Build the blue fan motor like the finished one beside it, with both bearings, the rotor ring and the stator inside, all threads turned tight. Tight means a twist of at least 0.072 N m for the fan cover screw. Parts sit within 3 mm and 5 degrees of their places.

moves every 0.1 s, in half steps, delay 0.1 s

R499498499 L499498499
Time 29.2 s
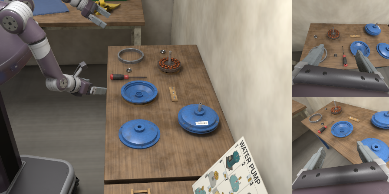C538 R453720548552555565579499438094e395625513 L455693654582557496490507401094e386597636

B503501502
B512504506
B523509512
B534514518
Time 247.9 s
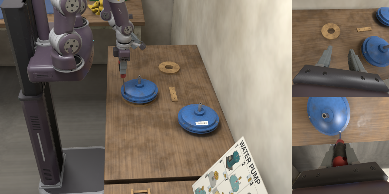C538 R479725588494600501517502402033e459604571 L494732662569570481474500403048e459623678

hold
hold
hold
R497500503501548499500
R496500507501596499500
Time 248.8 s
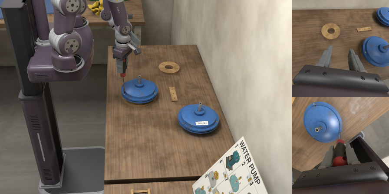C538 R479725590497600505444503417033e459603571 L494732662569570481474500403048e459623678

R506500505500618500500
R507498504499618499500
R507498501500618500500
R508498500500620500500
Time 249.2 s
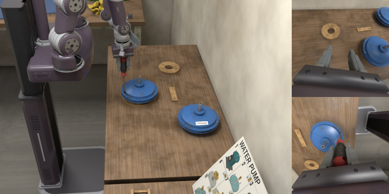C538 R480725591502600506402503480033e460602573 L494732662569570481474500403048e459623678

R510500495500618500500
R508498494500618500500
R507498493500620500500
R505498491499620499500
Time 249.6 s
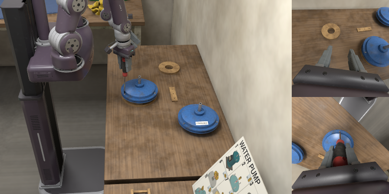C538 R483725591506600502428503570033e460602575 L494732662569570481474500403048e459623678

R505498489499618499500
R504498487500620500500
R500498486500620500500
R495498487499620499500
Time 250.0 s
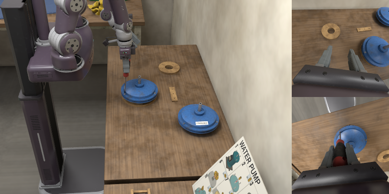C538 R484725590505600497497503600033e460603574 L494732662569570481474500403048e459623678

R494498489499618499500
R493498490500616500500
R491498489501616499500
R490500490499610499500
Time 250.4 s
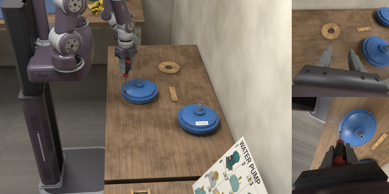C538 R484725588501600494575503566033e460604573 L494732662569570481474500403048e459623678

R493504496499570499500
R497506497500518500500
R501506501500456500500
R506504503503408500500
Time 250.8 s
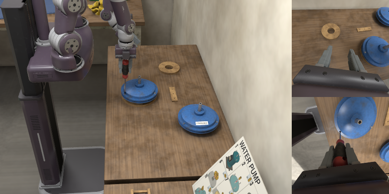C538 R482725586498600494599503510033e461605573 L494732662569570481474500403048e459623678

R506504505503384500500
R506504508503380500500
R503504511501380501500
R500504511501380501500
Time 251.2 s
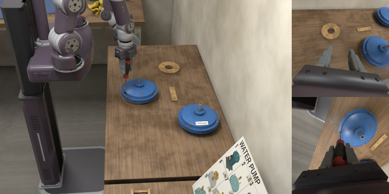C538 R484725588502600494566503575033e460605574 L494732662569570481474500403048e459623678

R496504510503378500500
R495504509504378501500
R492504509503378503500
R492504509501378501500
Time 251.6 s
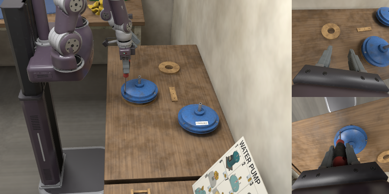C538 R484726590506600497485504599033e460604575 L494732662569570481474500403048e459623678

R489504506501380501500
R487504505501378501500
R486502500501380501500
R484502499501378501500
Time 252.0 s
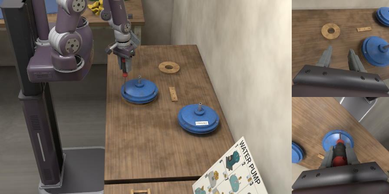C538 R482726592506600503414503552033e461603576 L494732662569570481474500403048e459623678

R486502498501378501500
R487502493501380501500
R488502492501378501500
R490502490501378501500
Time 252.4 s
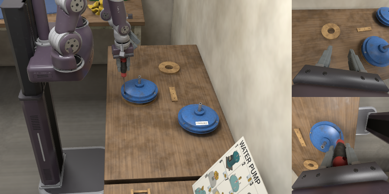C538 R480726591501600506405503468033e460603573 L494732662569570481474500403048e459623678

R491502489501378501500
R495502487501380501500
R498502487501378501500
R500502489500386500500
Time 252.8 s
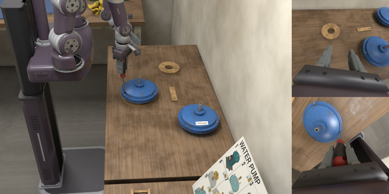C538 R479725589496600505464503407033e459604571 L494732662569570481474500403048e459623678

R500502492500426500500
R498502496
hold
hold
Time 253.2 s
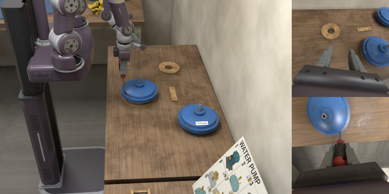C538 R479725588494600501517502401033e459605570 L494732662569570481474500403048e459623678

R497498497501502499500
R497492497500504500500
R499492499500504500500
R499494499
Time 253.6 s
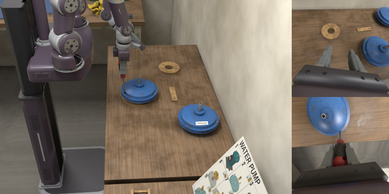C538 R479725588494600502515503401033e459604570 L494732662569570481474500403048e459623678

hold
hold
hold
R497498503500548500500
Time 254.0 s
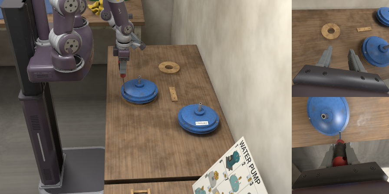C538 R479725588494600502514503401033e458604570 L494732662569570481474500403048e459623678

R497500509500596500500
R499500510500618500500
R500500508500618500500
R502498507499618499500
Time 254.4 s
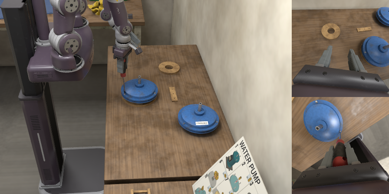C538 R479725590496600505450503413033e458604570 L494732662569570481474500403048e459623678

R504498507499618499500
R506498505500618500500
R507498504500618500500
R509498503500620500500
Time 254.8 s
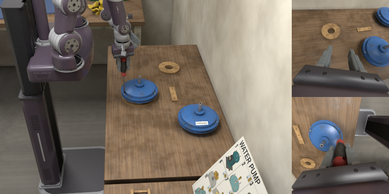C538 R480725592502600506402503482033e459603572 L494732662569570481474500403048e459623678

R508500500500620500500
R508500494500620500500
R508498494499618499500
R507498493499620499500
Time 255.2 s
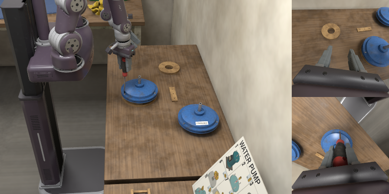C538 R482725592505600502423502564033e460602574 L494732662569570481474500403048e459623678

R505498491499620499500
R504498487500620500500
R502498486501620499500
R501498487500620497500
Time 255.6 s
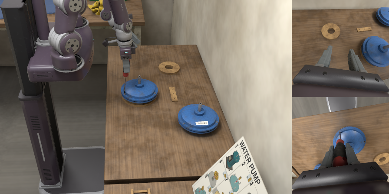C538 R484725590505600497500503600033e459604574 L494732662569570481474500403048e459623678

R497498489499618499500
R494498489500618500500
R491498489500620500500
R491498489500618500500
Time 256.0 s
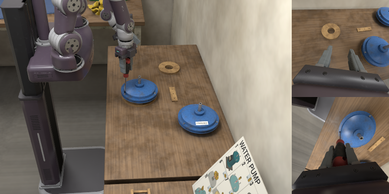C538 R483725588501600494577503564033e459605573 L494732662569570481474500403048e459623678

R491500492499610499500
R491502495499572499500
R496506499500520500500
R501506501501456499500
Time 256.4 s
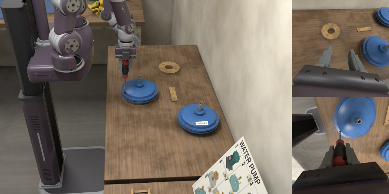C538 R482725586497600494600503506033e460605572 L494732662569570481474500403048e459623678

R506502503503408500500
R506502505503386500500
R506502508501382501500
R505502510501384501500
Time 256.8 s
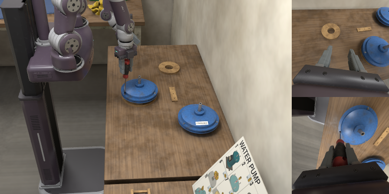C538 R483725587501600493582503557033e459605573 L494732662569570481474500403048e459623678

R502502510503382500500
R497502509503382500500
R496502510501382501500
R493502510501382501500
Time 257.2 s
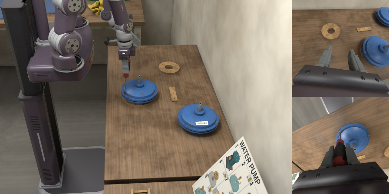C538 R484725590506600496502503600033e459605574 L494732662569570481474500403048e459623678

R492502509501380501500
R489502506501382501500
R489502503501390501500
R492502500501428501500
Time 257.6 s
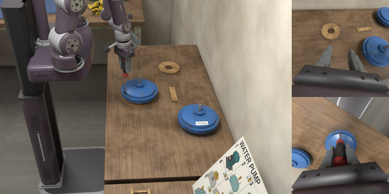C538 R482726592506600502426504567033e460603575 L494732662569570481474500403048e459623678

R494502500
hold
R496502499501498501500
hold
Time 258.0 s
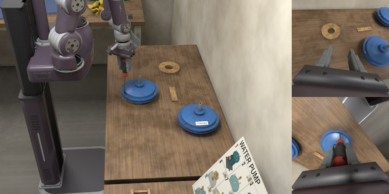C538 R482726592506600503414504550033e460603575 L494732662569570481474500403048e459623678

hold
hold
R497502500500502500500
R497500500500506500500
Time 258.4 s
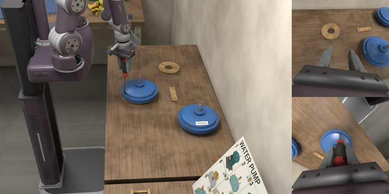C538 R482726592505600503414503550033e460603575 L494732662569570481474500403048e459623678

R499494499
R497486497
hold
hold
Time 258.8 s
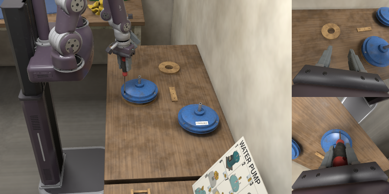C538 R482724592505600503415503553033e459602574 L494732662569570481474500403048e459623678

R499498499
hold
R499494499
R498474496
R500454492500504500500
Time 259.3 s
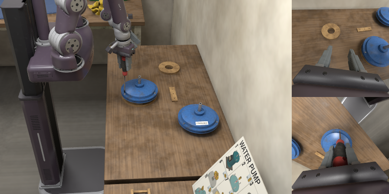C538 R482723592505600503415503552033e459601574 L494732662569570481474500403048e459623678

R502456483503528500500
R505470477504552498500
R509482470504568496500
R509486464504576496500
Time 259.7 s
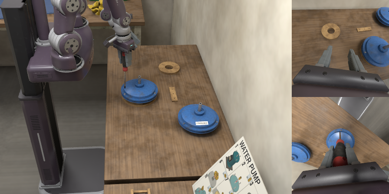C538 R483715588507600504431502572033e454596568 L494732662569570481474500403048e459623678

R510486463507578496500
R510488463507576496500
R510488463508576497500
R510488463508576497500
